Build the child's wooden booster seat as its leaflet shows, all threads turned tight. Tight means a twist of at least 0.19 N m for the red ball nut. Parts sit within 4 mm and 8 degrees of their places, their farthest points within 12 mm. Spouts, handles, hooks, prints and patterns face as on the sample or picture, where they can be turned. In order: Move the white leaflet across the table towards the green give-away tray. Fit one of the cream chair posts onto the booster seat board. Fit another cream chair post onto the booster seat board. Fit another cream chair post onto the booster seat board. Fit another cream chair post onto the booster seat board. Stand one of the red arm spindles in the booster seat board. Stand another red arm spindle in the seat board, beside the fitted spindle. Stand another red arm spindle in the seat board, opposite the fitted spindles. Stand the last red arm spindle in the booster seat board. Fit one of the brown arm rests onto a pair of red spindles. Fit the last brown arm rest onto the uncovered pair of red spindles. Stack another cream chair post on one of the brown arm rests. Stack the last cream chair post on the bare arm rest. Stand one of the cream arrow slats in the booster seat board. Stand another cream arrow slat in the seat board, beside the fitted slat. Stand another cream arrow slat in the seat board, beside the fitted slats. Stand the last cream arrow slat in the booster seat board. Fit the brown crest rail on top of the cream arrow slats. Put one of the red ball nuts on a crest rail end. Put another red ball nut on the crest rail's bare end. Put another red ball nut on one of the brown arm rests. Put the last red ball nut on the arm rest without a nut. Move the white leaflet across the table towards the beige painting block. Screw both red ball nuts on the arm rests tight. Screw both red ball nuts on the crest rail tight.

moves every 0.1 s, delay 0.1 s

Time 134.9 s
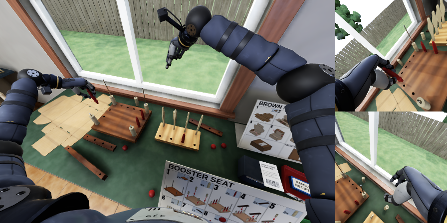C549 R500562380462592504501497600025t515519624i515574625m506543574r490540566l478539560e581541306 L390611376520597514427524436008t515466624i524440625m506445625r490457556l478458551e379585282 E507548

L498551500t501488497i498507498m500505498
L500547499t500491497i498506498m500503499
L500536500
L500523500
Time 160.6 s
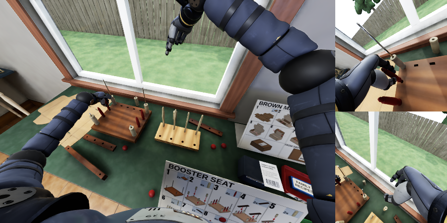C549 R500547381462592504501497600025t515519624i515574625m506543574r490540566l478539560e577533306 L395639391496598519519519404009t515466624i523443625m506442625r490458556l478458551e385598279 E507548

hold
hold
hold
L500507499
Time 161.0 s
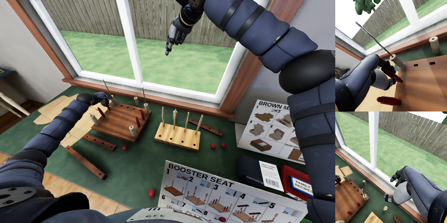C549 R500547381462592504501497600025t515519624i515574625m506543574r490540566l478539560e577533306 L395639391496598519519520404009t515466624i523443625m506442625r490458556l478458551e385598280 E507548

L499511499
L499515498
L500519499
L500520499
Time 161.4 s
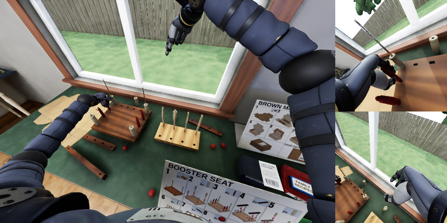C548 R500547381462592504501496600025t515519624i515574625m506543574r490540566l478539560e576534307 L394641392495598520519521404009t515466624i523442625m506442624r490458556l478458551e385599280 E507548

L500519499
L499518499t501485495i499511496r500499500
L500517499
L501513499499500500500i498512496m500502500
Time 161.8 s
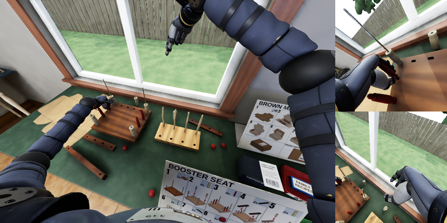C549 R500547381462592504501497600025t515519624i515574625m506543574r490540566l478539560e577534306 L394646391496598520519520404005t514464623i525441626m506446623r490457556l478458551e387600279 E507548

L501516499
L500516500
Li497510497m500503499
hold
hold
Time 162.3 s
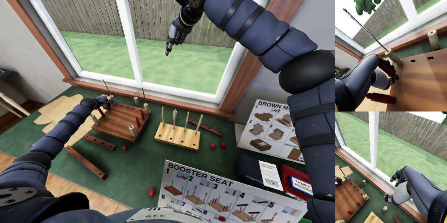C548 R500547381462592504501496600025t515519624i515574625m506543574r490540566l478539560e576534307 L394647392495598520519521404005t513463623i524441626m506446623r490457556l478458551e387601280 E507548

L499519499
L498523499
L498525499
L497526499
L497525500
